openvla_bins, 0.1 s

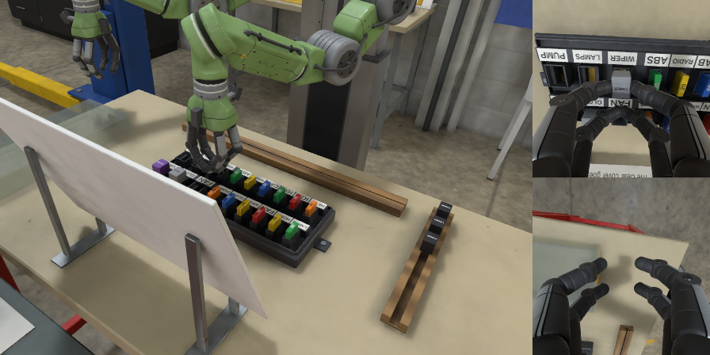R -437 -284 1055, -3 80 59, 39 -54 75, 32, tips 18 -24 146, 18 24 146, -18 24 146, -18 -24 146. L -106 -30 797, -6 80 60, 84 36 -40, 14, tips 19 15 145, 18 -16 145, -18 -4 145, -18 4 146. Base. Camera 530, 4 -80 -59

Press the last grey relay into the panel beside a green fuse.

128 128 128 128 128 128 66 128 128 128 128 128 128 128 128 128 128 128 128 128 128 128 128 128 128 0 128 128 128 128 128 128 128 128 128 128 128 128 128 128 128
